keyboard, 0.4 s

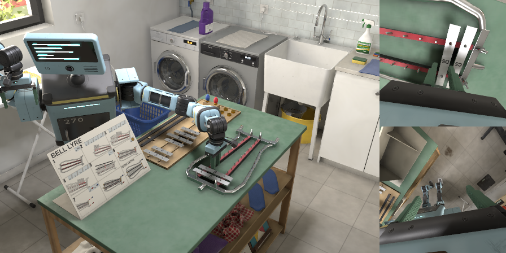R -703 760 1454, 0 100 0, -96 0 -29, 110. L 120 1074 1455, 0 100 0, -59 0 -81, 27. Base. Camera 1145, 0 51 86, 100 0 0

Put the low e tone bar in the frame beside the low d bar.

L> d1 r10 w83
